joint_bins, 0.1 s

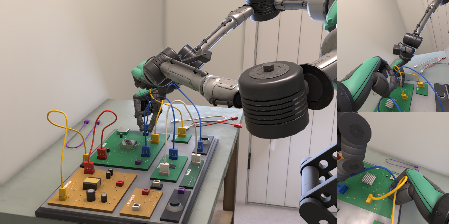R joints 96 34 -113 98 45 -40 99, 565 -18 49, 1 38 -93, 100 -2 1, 2, tips 15 30 124, 17 51 125, 6 45 63, -10 43 56, -22 42 51. L joints 73 57 -76 108 109 -27 -21, 506 41 164, 7 -51 -86, -55 70 -46, 0, tips 17 -40 107, 19 -52 107, 7 -44 67, -10 -41 60, -21 -40 54. Torso joints 247. Base. Camera 185 1162 514, 24 -91 -32, -97 -26 0

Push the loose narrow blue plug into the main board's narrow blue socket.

128 129 128 127 129 131 126 0 128 128 128 128 128 128 128 128 128 128 128 128 128 128 128 128 128 128 128 128 128 128 0 128 128 128 128 128 128 128 128 128 128 128 128 128 128 128 128 128 128 128
